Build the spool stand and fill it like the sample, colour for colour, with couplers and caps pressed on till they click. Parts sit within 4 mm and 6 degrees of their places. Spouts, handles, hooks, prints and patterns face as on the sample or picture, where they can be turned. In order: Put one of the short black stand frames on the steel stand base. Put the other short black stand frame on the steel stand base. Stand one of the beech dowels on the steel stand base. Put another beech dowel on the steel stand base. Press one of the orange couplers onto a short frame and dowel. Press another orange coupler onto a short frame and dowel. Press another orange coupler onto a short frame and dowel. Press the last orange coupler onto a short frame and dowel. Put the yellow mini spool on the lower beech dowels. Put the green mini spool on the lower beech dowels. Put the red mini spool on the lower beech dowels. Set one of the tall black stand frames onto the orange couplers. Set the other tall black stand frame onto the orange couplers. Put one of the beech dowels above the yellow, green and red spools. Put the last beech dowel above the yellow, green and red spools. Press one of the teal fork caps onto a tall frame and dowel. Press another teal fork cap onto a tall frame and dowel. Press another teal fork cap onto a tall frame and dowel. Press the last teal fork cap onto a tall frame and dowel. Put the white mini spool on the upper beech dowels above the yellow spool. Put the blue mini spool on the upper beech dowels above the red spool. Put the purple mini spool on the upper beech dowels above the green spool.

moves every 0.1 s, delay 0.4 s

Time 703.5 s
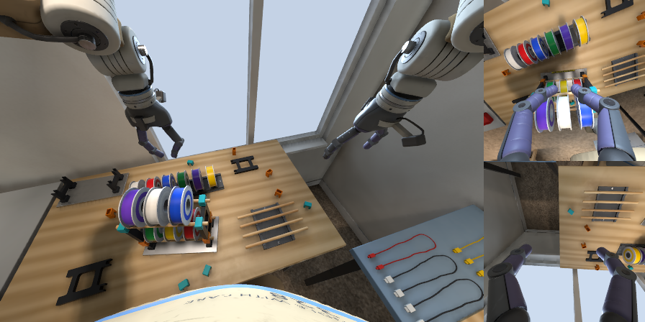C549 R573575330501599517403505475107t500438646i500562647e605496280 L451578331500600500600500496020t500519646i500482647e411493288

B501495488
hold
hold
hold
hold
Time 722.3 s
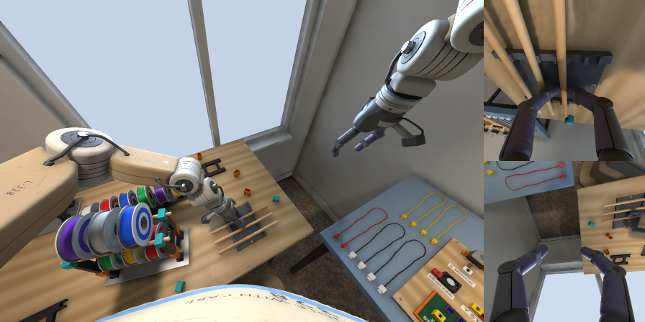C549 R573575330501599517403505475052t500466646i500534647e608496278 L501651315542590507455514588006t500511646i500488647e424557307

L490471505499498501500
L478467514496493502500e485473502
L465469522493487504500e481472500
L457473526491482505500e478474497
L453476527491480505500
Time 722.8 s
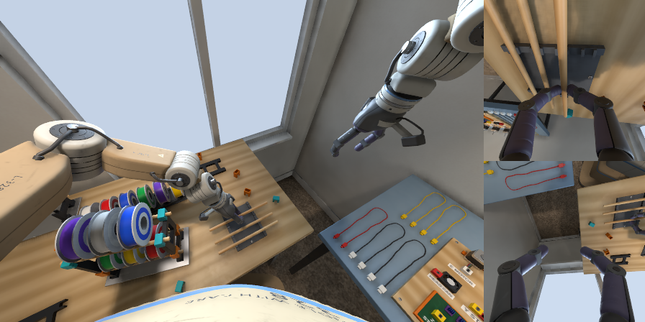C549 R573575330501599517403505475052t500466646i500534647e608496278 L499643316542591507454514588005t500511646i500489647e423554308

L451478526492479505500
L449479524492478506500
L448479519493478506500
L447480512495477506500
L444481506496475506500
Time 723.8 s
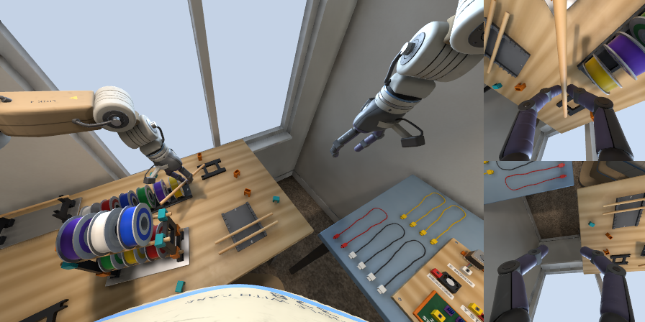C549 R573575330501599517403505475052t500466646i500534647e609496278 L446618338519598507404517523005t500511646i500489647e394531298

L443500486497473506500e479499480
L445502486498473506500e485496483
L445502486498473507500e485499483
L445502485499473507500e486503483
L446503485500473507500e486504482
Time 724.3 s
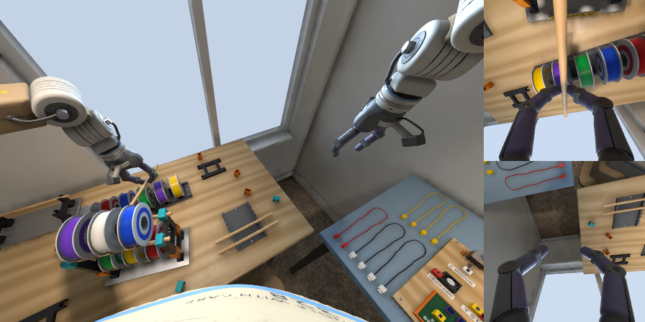C549 R573575330501599517403505475052t500466646i500534647e609496278 L417615333506600508403508476005t500511646i500489647e382529289

L446503484500474507500e488506484
L445503484501474507500e489506484
L445504484502473507500e490506484
L446504485503473508500e492505486
L446503485503474508500
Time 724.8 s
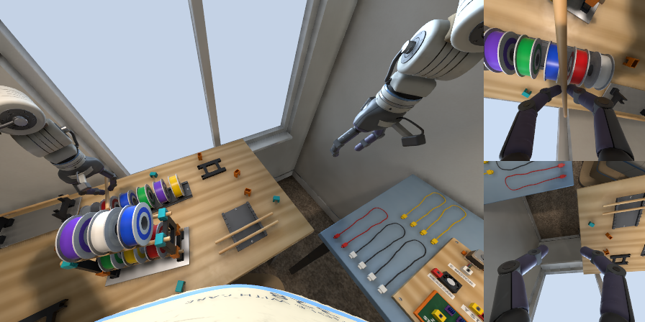C549 R573575330501599517403505475052t500466646i500534647e609496278 L385617326492600505428497431005t500511646i500489647e372529277

L445503485504473508500
L445504484505473509500
L446505485506473509500
L447505485507472510500
L450507486508473510500
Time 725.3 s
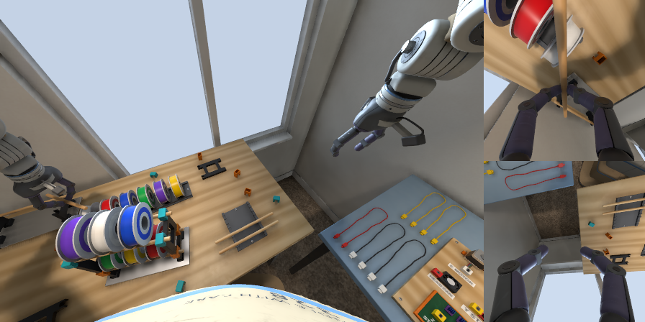C549 R573575330501599517403505475052t500466646i500534647e609496278 L354620317478597501472495404005t500511646i500489647e367532268

L453510487509475510500
L462514490507481508500
L474516494505488505500
L486515497503494503500
L495512498501498502500i500509497
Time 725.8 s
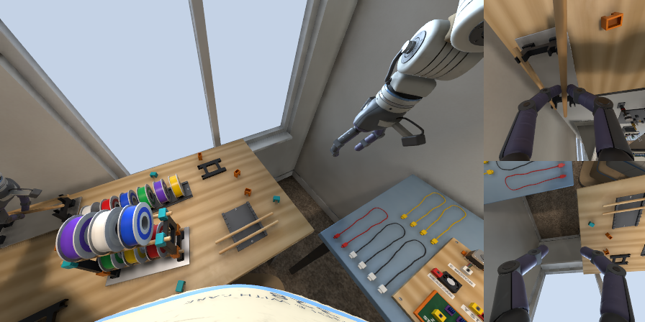C549 R573575330501599517403505475052t500466646i500534647e609496278 L324624309463593497525507403005t500511646i500489647e365537265

L499506499
hold
hold
L502498499501500500500
hold
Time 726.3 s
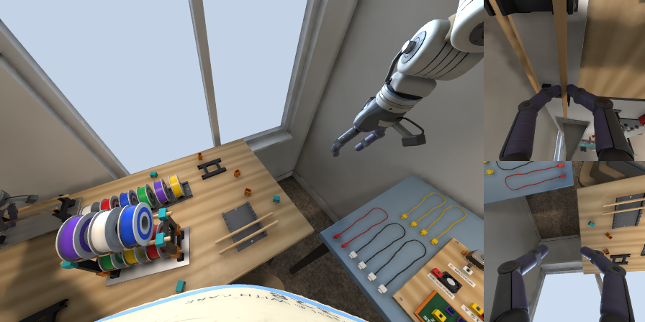C549 R574575330501599517403505475052t500466646i500534647e609496278 L313633306457590495540514410005t500511646i500489647e367543269

hold
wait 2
L502497499
L503497499
hold
hold
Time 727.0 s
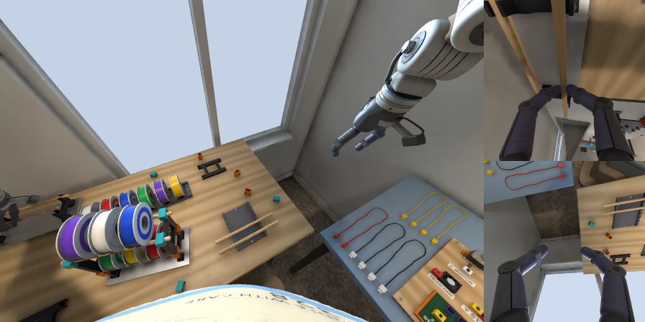C549 R574575330501599517403505475052t500466646i500534647e609496278 L313633307457590496540515410006t500511646i500489647e367543269

L501503498
L501508498500500499500
L501510499
L501508499
L501504499
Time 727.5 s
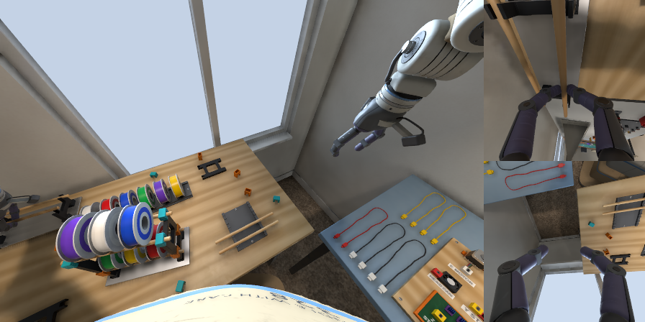C549 R573575330501599517403505475052t500466646i500534647e609496278 L313633307457590496540515410006t500511646i500489647e367543268

L502501499
hold
hold
hold
L501499498t500496498i500505498
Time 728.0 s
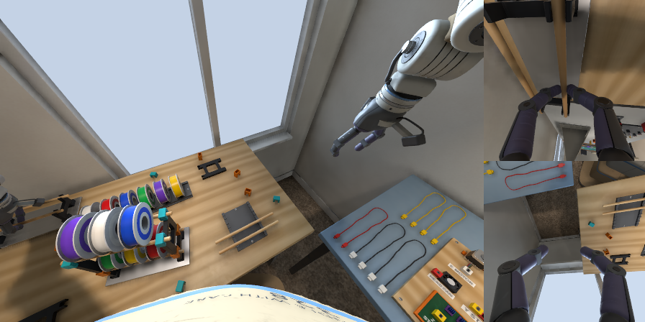C549 R574575330501599517403505475052t500466646i500534647e609496278 L313638307458591496540514410006t500511646i500489647e368546270

L500499498499501500500t500501500i500501500
Lt500502500i500498500
L502497499t500504500i500496500
L502492499t500510500i500490500
L503486499t500521500i500479500
L510478500499504500500
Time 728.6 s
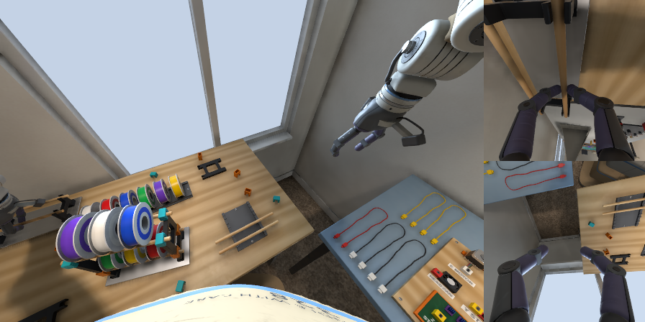C549 R573575330501599517403505475052t500466646i500534647e609496278 L313639307458591495540514409007t500512646i500488647e368546271

L518472502497510499500i500488499
L527474505493521497500
L536479508489532496500
L541485509488537496500
L543489509488539496500
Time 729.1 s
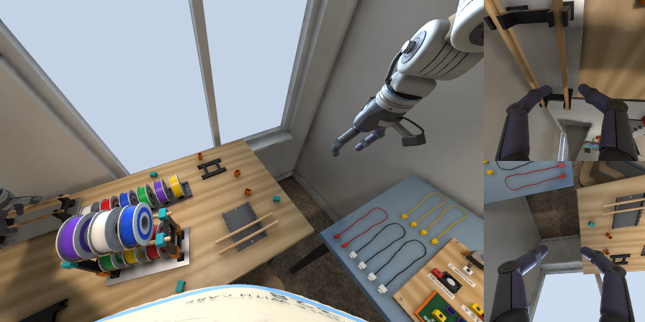C549 R574575330501599517403505475052t500466646i500534647e609496278 L317630308458591497533512406049t500533646i500468647e366541266

L543491509488539497500
L545491510488540497500
L547492510489539497500
L549492510490540498500
L548492511491539499500
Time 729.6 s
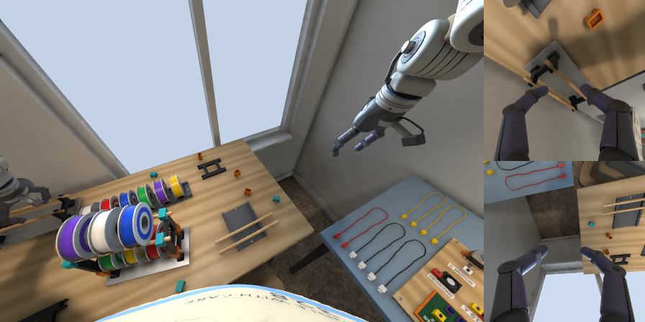C549 R573575330501599517403505475052t500466646i500534647e609496278 L336623312463593503473492404052t500534646i500466646e364537262

L547493511492538499500
L547494510493538500500
L547495510493538501500e510490519
L549496510493539501500
L547496510494538502500
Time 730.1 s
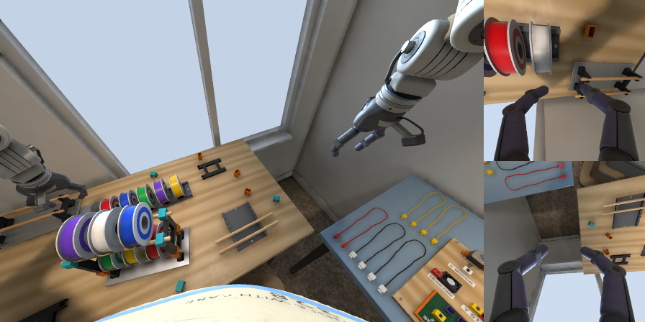C549 R573575330501599517403505475052t500466646i500534647e609496278 L364619320471595511412478459052t500534646i500466646e366535267

L548497510495538503500e517490525
L548498510495539503500e520488526
L548498510495539504500e523491527
L547498510496538504500e524494526
L547498510497539505500e525496525
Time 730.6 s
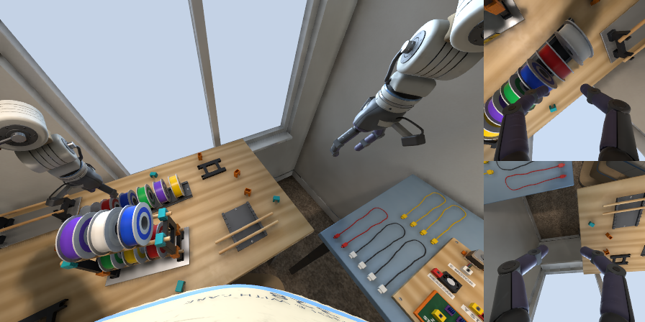C549 R573575330501599517403505475052t500466646i500534647e609496278 L388618325477596518407473525052t500534646i500466646e371531275

L547499510498538505500e527496524
L546500509498538506500e529497523
L545500509498537506500e529498521
L537501508499530505500e526499517
L528501506500523504500
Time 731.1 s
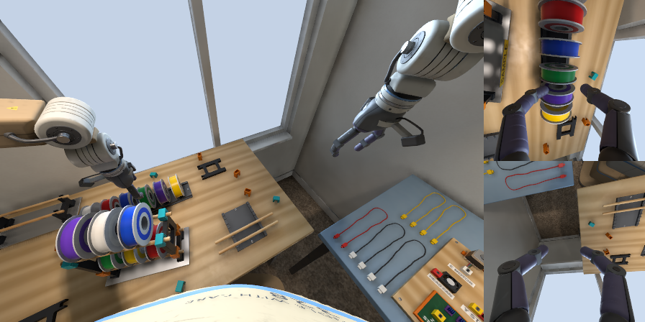C549 R573575330501599517403505475052t500466646i500534647e609496278 L414618331484596524452471583052t500534646i500466646e383527290

L520501504500517503500
L515501502500512502500
L508500501500507501500
hold
L500498499
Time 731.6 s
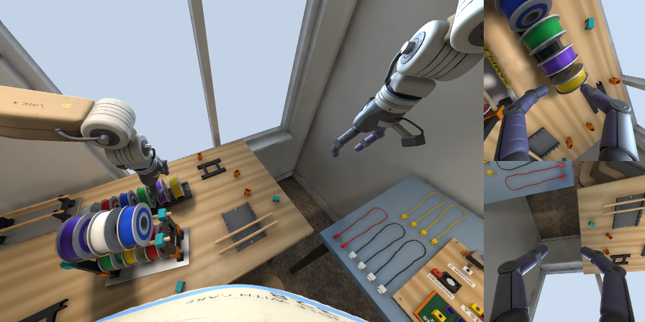C549 R573575330501599517403505475052t500466646i500534647e608496278 L434619336490595529508471596052t500534646i500466646e398525300

hold
hold
hold
L499499499
L498499498
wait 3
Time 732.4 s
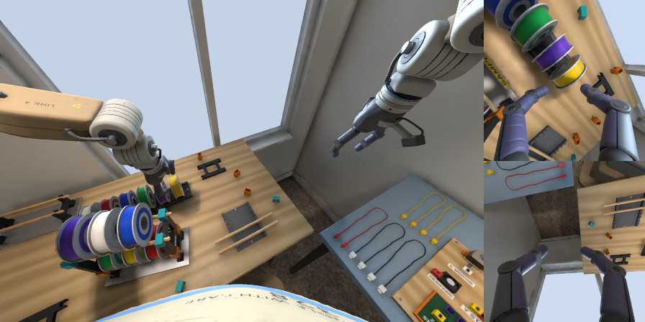C549 R573575330501599517403505475052t500466646i500534647e608496278 L437620337491595530516472595052t500534646i500466646e401525301

B499501495
B497504482
L500499499 B494508465
B491511450
B490512443
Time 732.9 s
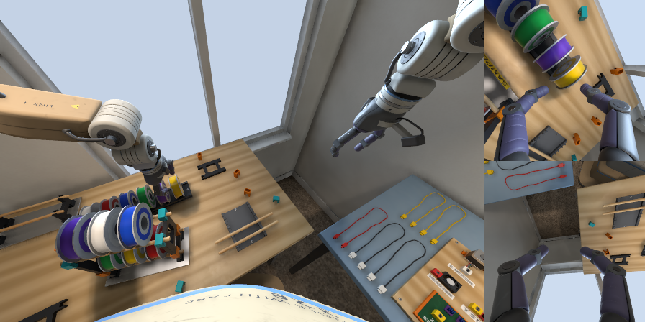C549 R573575330501599517403505475052t500466646i500534647e608496278 L437620337491595530516472595052t500534646i500466646e400526301

B490513440
B491511448
B493509460
B496505477
hold
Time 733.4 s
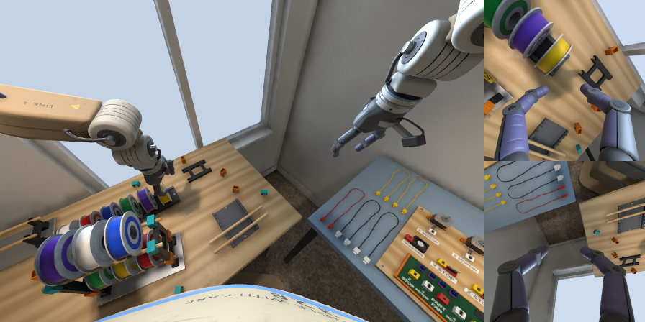C549 R573575330501598517403505475052t500466646i500534647e609496278 L437620337491595530516472595052t500534646i500466646e400526301

hold
hold
hold
hold
L506500500500502501500
